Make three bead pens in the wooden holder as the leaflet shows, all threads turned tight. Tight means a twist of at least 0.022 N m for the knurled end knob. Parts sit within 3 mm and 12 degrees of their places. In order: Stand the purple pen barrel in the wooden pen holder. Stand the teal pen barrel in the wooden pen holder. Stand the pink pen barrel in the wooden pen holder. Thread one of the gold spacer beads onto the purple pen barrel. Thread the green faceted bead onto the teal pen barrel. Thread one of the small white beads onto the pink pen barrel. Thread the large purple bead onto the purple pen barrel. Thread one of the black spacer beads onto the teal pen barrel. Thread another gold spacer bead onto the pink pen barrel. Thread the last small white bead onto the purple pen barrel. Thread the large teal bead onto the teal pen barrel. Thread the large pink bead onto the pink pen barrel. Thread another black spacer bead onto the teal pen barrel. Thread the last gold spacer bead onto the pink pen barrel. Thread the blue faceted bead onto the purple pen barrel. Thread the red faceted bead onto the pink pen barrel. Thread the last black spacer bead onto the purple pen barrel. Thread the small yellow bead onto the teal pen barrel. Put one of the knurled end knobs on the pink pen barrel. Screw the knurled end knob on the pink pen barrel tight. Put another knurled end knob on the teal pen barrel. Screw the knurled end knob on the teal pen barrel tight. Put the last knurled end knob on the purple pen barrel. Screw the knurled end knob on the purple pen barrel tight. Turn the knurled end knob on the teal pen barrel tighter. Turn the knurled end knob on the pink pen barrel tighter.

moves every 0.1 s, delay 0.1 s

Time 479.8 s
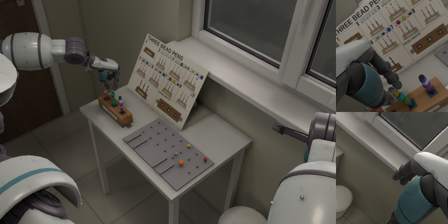C542 R591664379499600499564501577119t521486652i530630654m506630655e523628259 L442735555503600503420504440000t509455653i535432655m509444587e307670515

Lt509501499i492499499
Lt505494499i497506499
Lt503488498i501512498
Lt502487498i502513498
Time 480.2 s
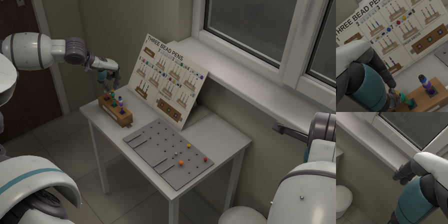C542 R591664379499600499564501577119t521486652i530630654m506630655e523628259 L442735555503600503420504440003t522459653i524427655m509444587e307670515

Lt499489498i502512497
L500501500t498489497
Lt498489497i503511496
Lt498488497i504512496
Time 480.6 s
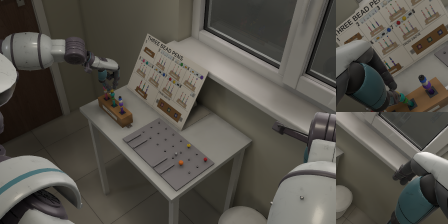C542 R591664379499600499564501577119t521486652i530630654m506630655e523628259 L442735555503600503420504440000t522456653i525430656m509444587e307670515

Lt498487497
Li503511497
Lt500490499
Li502504500
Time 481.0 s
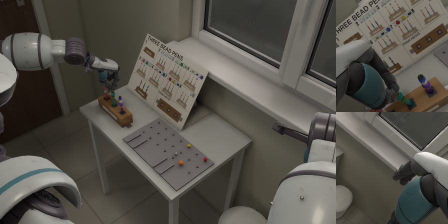C542 R591664379499600499564501577119t521486652i530630654m506630655e523628259 L442735555503600503420504440000t518449652i529440653m509444587e307670515

Li501504499
Lt492503500i505493502
Lt490505500i506491502
Lt492506500i505491502
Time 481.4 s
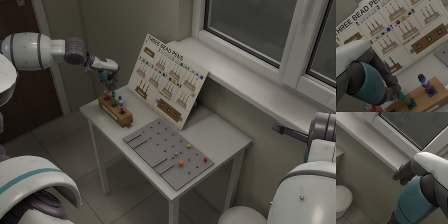C542 R591664379499600499564501577119t521486652i530630654m506630655e523628259 L442735555503600503420504440000t515448653i532441654m509444587e307670515

Lt500508500i499492501
Lt508509500i492492500
Lt513508500i488493500
Lt511504500i490497500
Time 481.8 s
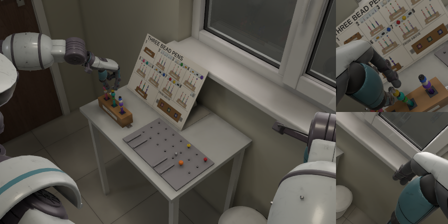C542 R591664379499600499564501577119t521486652i530630654m506630655e523628259 L442735555503600503420504440000t511457653i533429655m509444587e307670515

Lt507497499i495503499
Lt504490498i500510498
Lt502486497i502513497
Lt499488497i502512497
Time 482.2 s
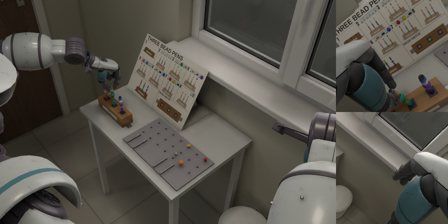C542 R591664379499600499564501577119t521486652i530630654m506630655e523628259 L442735555503600503420504440003t522459653i524427655m509444587e307670515

hold
Lt498489498i502511497
Li503511497
Lt499488497i504511496
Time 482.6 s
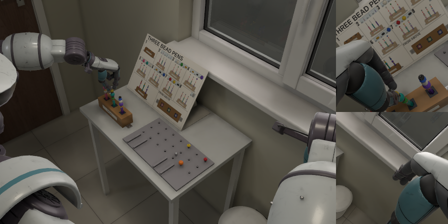C542 R591664379499600499564501577119t521486652i530630654m506630655e523628259 L442735555503600503420504440000t520456653i525430655m509444587e307670515

Lt499488497i504511496
Li503511497
Lt500490498
hold
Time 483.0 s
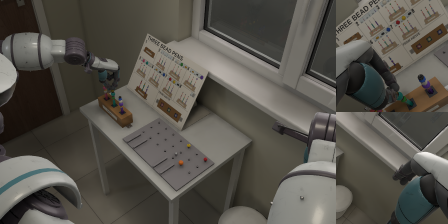C542 R591664379499600499564501577119t521486652i530630654m506630655e523628259 L442735555503600503420504440000t518449652i529439652m509444587e307670515

Lt500496500i501500500
Lt496502500i503494501
Lt492507500i505490502
Lt492508500i504490502
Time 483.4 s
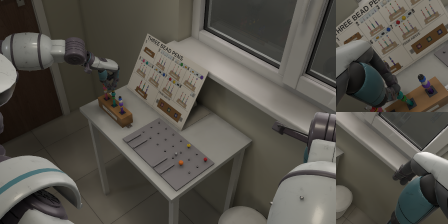C542 R591664379499600499564501577119t521486652i530630654m506630655e523628259 L442735555503600503420504440000t517449653i531440653m509444587e307670515

Lt498508501i500491502
Lt505507501i495493501
Lt509505500i491495500
Lt501500500i499500500
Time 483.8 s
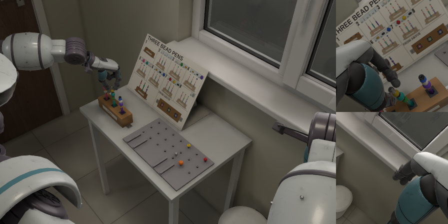C542 R591664379499600499564501577119t521486652i530630654m506630655e523628259 L442735555503600503420504440002t512458653i533428655m509444587e307670515

Lt500499500i499499500m500501502
Lt504501500i496498500m500501506
hold
hold
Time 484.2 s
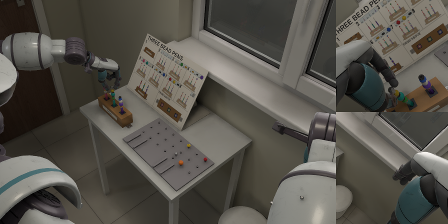C542 R591664379499600499564501577119t521486652i530630654m506630655e523628259 L442735555503600503420504440003t516459653i528425655m509445589e307670515

L500498502t502501500
L500497503
hold
hold
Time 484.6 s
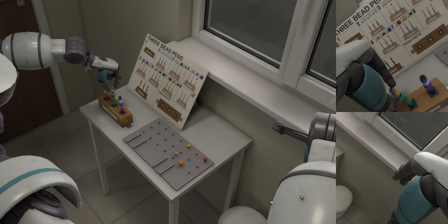C542 R591664379499600499564501577119t521486652i530630654m506630655e523628259 L442734556503600503420504440006t521461653i524424655m509445592e307670515

hold
Lt500496500i500505500
Lt500495500i500506500
Lt500495500i500507500
Lt500498500i501505500
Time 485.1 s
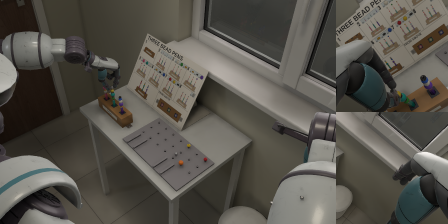C542 R591664379499600499564501577119t521486652i530630654m506630655e523628259 L442734556503600503420504440001t521458653i524427656m509445592e307670515

Lt500497499i501505498
Lt501493498i502508497m500501497
Lt501489496i501510496m500501496
Lt501490497i501509497
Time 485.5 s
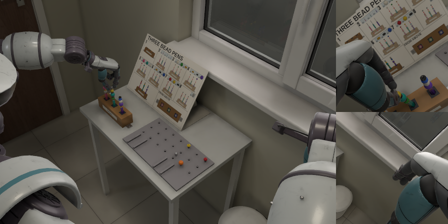C542 R591664379499600499564501577119t521486652i530630654m506630655e523628259 L442734556503600503420504440000t521457653i525429655m509446591e307670515

Lt501490497i501510497m500500496
Lm500500496
Lm500500496
Lm500500496
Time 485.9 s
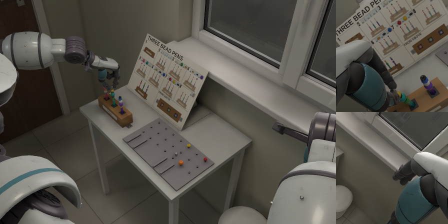C542 R591664379499600499564501577119t521486652i530630654m506630655e523628259 L442734556503600503420504440000t521457653i524429655m509446586e307670515

hold
Lm500500496
hold
hold
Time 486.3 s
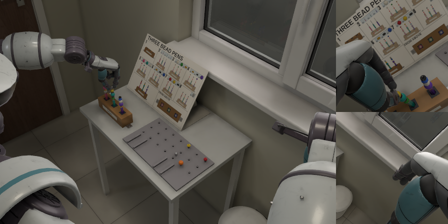C542 R591664379499600499564501577119t521486652i530630654m506630655e523628259 L442734556503600503420504440000t521457653i524429655m509446581e307670515

Lm500499498
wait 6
Lt501496499i501504499m500500502
Lt500504500i501496500m500500503
Lt500505500i501495500m500500504
Li500496500
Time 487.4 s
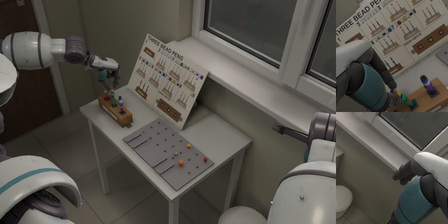C542 R591664379499600499564501577119t521486652i530630654m506630655e523628259 L442734556503600503420504440002t521459653i525428655m509445581e307670515

Li499498500m500500503
Lt501501500
Lt501499500i499501500m500500502
Lt501495499i500505499m500500502
Lt501489498i501511498
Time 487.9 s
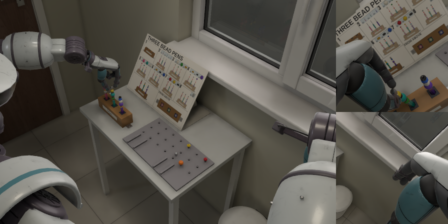C542 R591664379499600499564501577119t521486652i530630654m506630655e523628259 L442734556503600503420504440006t522461653i524425655m509445585e307670515

Lt502486497i502514497
Lt499488497i502512497m500500501
hold
Lt498488497i503512496
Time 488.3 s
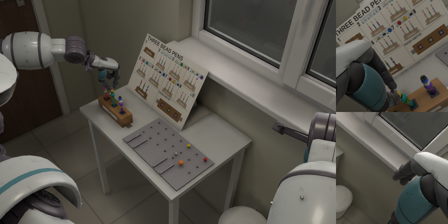C542 R591664379499600499564501577119t521486652i530630654m506630655e523628259 L442734556503600503420504440000t522457653i524430655m509445587e307670515

Lt498487497
Li504512496
Lt499486498i504513497
Lt500486498m500500501
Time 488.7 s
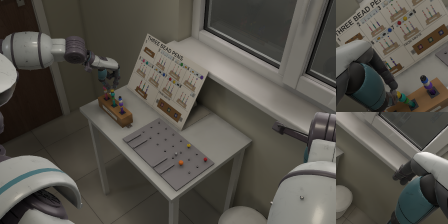C542 R591664379499600499564501577119t521486652i530630654m506630655e523628259 L442734556503600503420504440000t517455653i528430655m509445587e307670515

Lt501486498i502513497
Lt503487498i500512496
Lt498498500i503501500
Lt496502500i505498500
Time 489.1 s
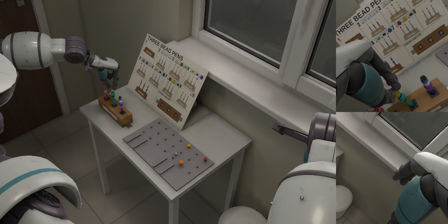C542 R591664379499600499564501577119t521486652i530630654m506630655e523628259 L442734556503600503420504440000t511451653i533435655m509445588e307670515

Lt496503500i505497500
Lt500505500i501495500
Lt506508500i494493500
Lt512508500i489492500
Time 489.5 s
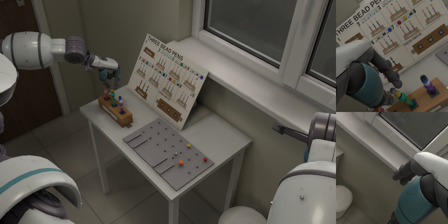C542 R591664379499600499564501577119t521486652i530630654m506630655e523628259 L442734556503600503420504440000t509454653i536432655m509445588e307670515

Lt512506500i489494500
Lt508500499i493500499
Lt504493498i498508498
Lt502487498i501513498
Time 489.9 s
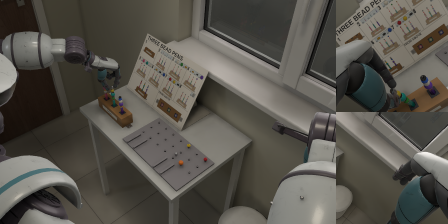C542 R591664379499600499564501577119t521486652i530630654m506630655e523628259 L442734556503600503420504440005t521460653i525425655m509445588e307670515

Lt499488498i502513498
Li502512497
Lt498489497
Lt499488497i503512496
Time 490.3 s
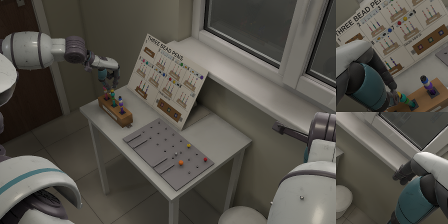C542 R591664379499600499564501577119t521486652i530630654m506630655e523628259 L442734556503600503420504440000t520457653i525430656m509445588e307670515

Lt500487497i504511496
Lt500486497i504512496
Lt500485497i503512496
Li502512497
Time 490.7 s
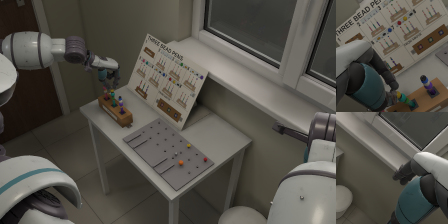C542 R591664379499600499564501577119t521486652i530630654m506630655e523628259 L442734556503600503420504440000t515455653i529432655m509445588e307670515

Lt503487498i501512497
Lt498498500i503502500
Lt496500500i504499500
Lt495502500i505497500
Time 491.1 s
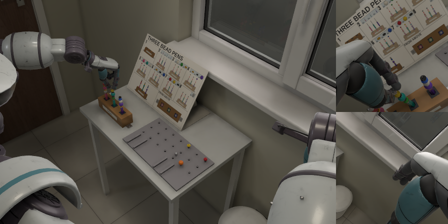C542 R591664379499600499564501577119t521486652i530630654m506630655e523628259 L442734556503600503420504440000t511451653i534435655m509445588e307670515

Lt498503500i502496500
Lt503507500i497494500
Lt510508500i491492500
Lt513507500i488493500
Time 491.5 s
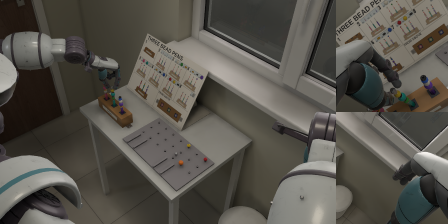C542 R591664379499600499564501577119t521486652i530630654m506630655e523628259 L442734556503600503420504440000t510456653i534430655m509445588e307670515

Lt510503500i491498500
Lt506496499i496505499
Lt503489498i500512498
Lt502486497i502513497
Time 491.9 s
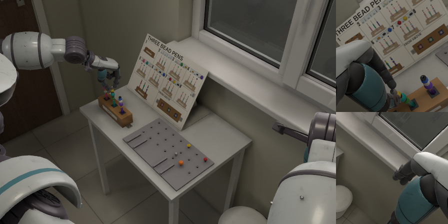C542 R591664379499600499564501577119t521486652i530630654m506630655e523628259 L442734556503600503420504440002t522459653i524428655m509445588e307670515

Lt499488497i502512497
Lt498489497
Lt498488497i503512496
Lt498488497i504512496
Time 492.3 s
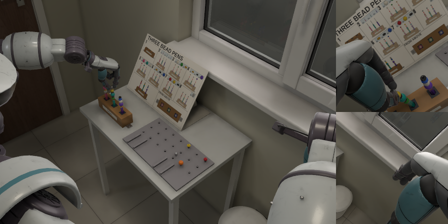C542 R591664379499600499564501577119t521486652i530630654m506630655e523628259 L442734556503600503420504440000t520457653i524430655m509445588e307670515

Lt498487497i504513496
Lt500486498i504512497
Lt501486498i503513497
Lt502486498
